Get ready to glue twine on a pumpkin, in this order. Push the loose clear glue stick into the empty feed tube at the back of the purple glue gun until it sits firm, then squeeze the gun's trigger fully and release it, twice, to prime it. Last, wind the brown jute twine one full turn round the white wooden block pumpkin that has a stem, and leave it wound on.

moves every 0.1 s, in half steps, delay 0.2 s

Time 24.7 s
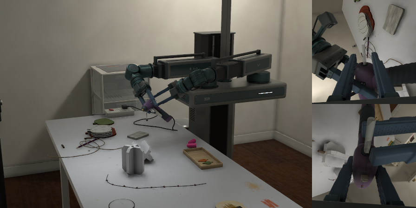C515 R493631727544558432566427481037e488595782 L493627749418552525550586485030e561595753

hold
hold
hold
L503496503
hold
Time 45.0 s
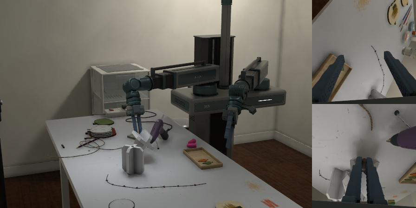C515 R478657708517587454595498531008e487602754 L570647664475570434481429432080e595602729

R501442501e499456501 L501446501e500456503
R501444501e499456501 L500448503e500456500
R501442501e499456501 L500446503e500456503
R501444501e499456501 L501446501e500456500
R500450503e500456497 L501452501e500456497
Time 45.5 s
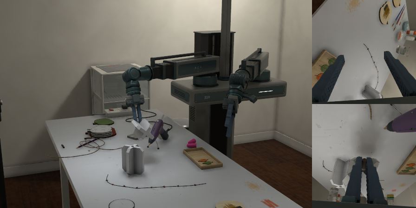C515 R478645708517587454595498531008e487590754 L569634664475570434481429432080e595590729

R501460501e500460494 L501464501e497460495
R501474501e500476494 L501476501e498476496
hold
hold
hold
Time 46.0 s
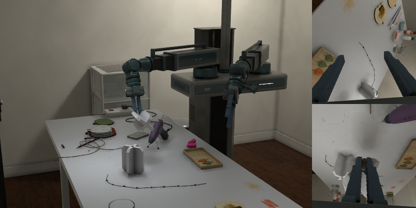C515 R478637708516588456595498531008e487582753 L570627664475572435481430431080e595582728

hold
R514492491499512489500
R530488479500524479500
R544486469502534467500
R552482463505542461500
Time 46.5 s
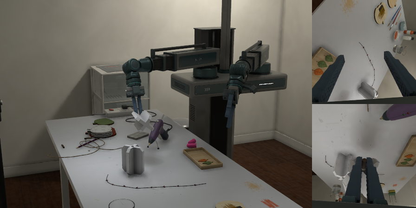C515 R480637706519587455597490522008e488582752 L570627664475572435481430431080e595582728

R556480462506544457500
R556480464506542457500
R555478466509542457500
R555478469512542457500
R552478472513540455500
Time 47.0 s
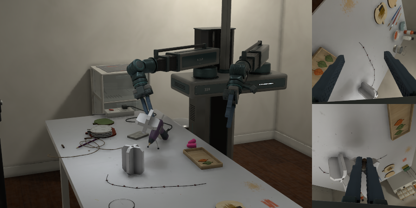C515 R495633696532581451587454482008e492582746 L570627664475572435481430431080e595582728

R548476473514540454500
R543476476516540455500
R539476481517538457500
R536476484517538457500
R530474487520538456500
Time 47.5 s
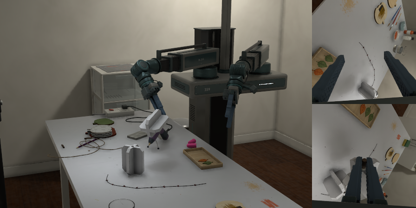C515 R507628688545573449549432446008e496582741 L570627664475572435481430431080e595582728

R525474490520536456500
R522474490523536456500
R518476492523536456500
R514474494525536458500
R510474495525536458500
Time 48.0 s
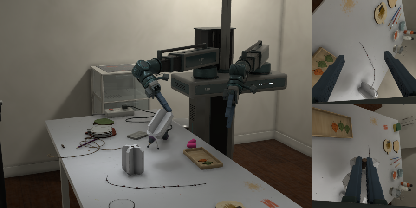C515 R514623685554565447503435424008e496582739 L570627664475572435481430431080e595582728

R505474497525534458500
R504472498526532456500
R503472497526532456500
R505472497527532455500
R505472497526528456500
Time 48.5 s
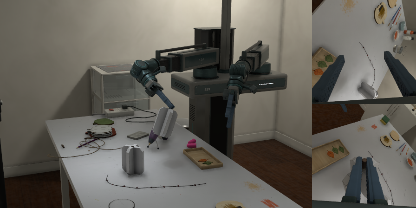C515 R515616683561554443451469418008e494582739 L570627664475572435481430431080e595582728

R503476500522522463500
R500482500516516474500
R501490501509510487500
hold
hold
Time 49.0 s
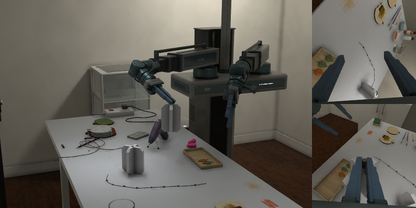C515 R516612682565547440432500427008e492582740 L570627664475572435481430431080e595582728

hold
R501498501 L500500503
R501508501e499512499 L500510503e500512500
R500522503e499526499 L501524501e500526500
R500536503e499538499 L501536501e499538499
R501546501e500544497 L503548503e498544496
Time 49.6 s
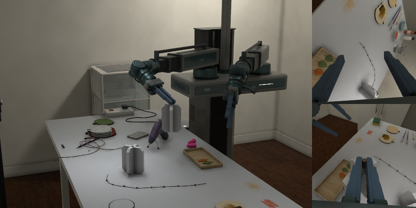C515 R516614682565547440432501427008e492585740 L569629664475572435481430431080e595585728

R501552501e501544496 L502552504e497544495
R501550501e501544499 L501552501e497544495
R500546503e500544500 L501548501e498544496
R502546504e500544500 L501548501e500544497
R502546504e500544500 L500548503e499544499
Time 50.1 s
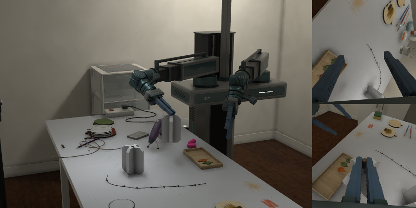C515 R516627682564549441432500427008e493597740 L570642664476573436481432430080e595597727

R501546501e499544499 L500548503e499544499
R501544501e499544499 L500546503e499544499
R501544501e499544499 L501548501e499544499
R500544503e499544499 L501546501e500544497
R500538503e497544500 L501540501e501544501
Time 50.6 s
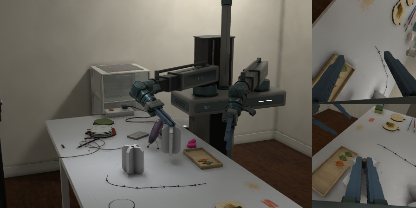C515 R516639682564549441432500427008e493610740 L570654664476573436481432430080e595610728

R501526501e496538502 L501528501e503538505
R501510501e497518500 L501512501e500518503
hold
hold
hold
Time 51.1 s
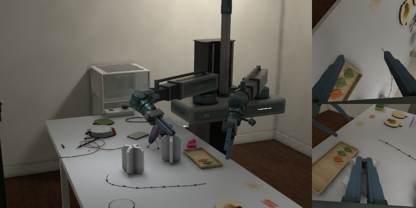C515 R516647682565547440432500427008e492617740 L570662664475572435481430431080e595617728

R500498503500500500520
hold
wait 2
R501498501
hold
hold
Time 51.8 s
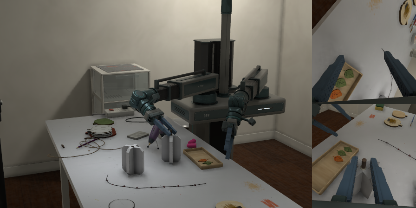C515 R516647683565547440432501427028e492617740 L570662664475572435481430431080e595617728

hold
R501496501 L500496503
R501488501e500492500 L500488503e500492500
R501476501e500478500 L501474501e500478500
R500462503e500464500 L501462501e500464500
R500452503e499460501 L501452501e500460503
R500442503e497456503 L500442503e500456506
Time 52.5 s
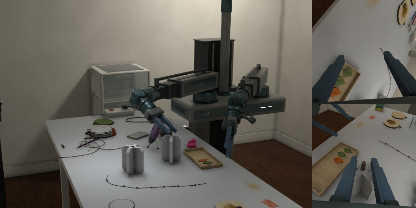C515 R516643682565547440432501427028e492613740 L570658664475572435481430431080e595613728

R501440501e497456503 L500440503e502456507
R501442501e499456501 L501442501e502456504
R501446501e500456500 L501446501e500456500
R501446501e500456500 L501444501e500456500
R503448503e500456500 L501446501e500456500
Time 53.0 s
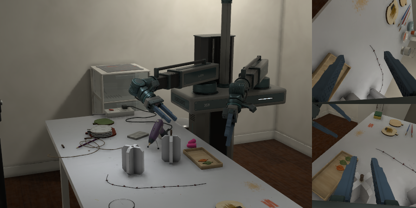C515 R516629682566545440432501427028e492600740 L570645664475570433482429432080e595600729

R503448503e500456500 L501446501e500456500
R500448503e499456501 L501446501e500456500
R500448503e497456500 L500446503e500456500
R501448501e499456499 L500446503e500456500
R501448501e499456499 L501448501e500456500
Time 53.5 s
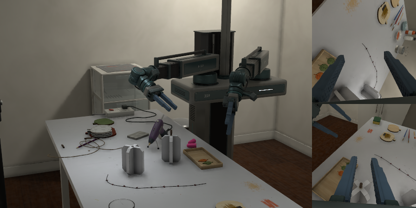C515 R516617683565545440432501427028e492588740 L570632664475570433482429432080e595588729

R501450501e499456499 L501450501e499456499
R500458503e501456499 L501456501e498456496
R501470501e501466499 L500468503e498466496
R501484501e501484499 Le499484499
L501496501
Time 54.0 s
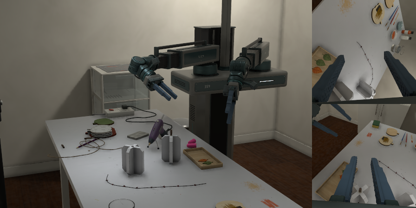C515 R516606682565547440432501427028e492576740 L570621664475572435481430431080e595576728

L501498501
hold
hold
R476514508510506504488 L471506509505506497460
R451534515523512507500 L437516516511512494460
R425548524533518508500 L408524525516516491460
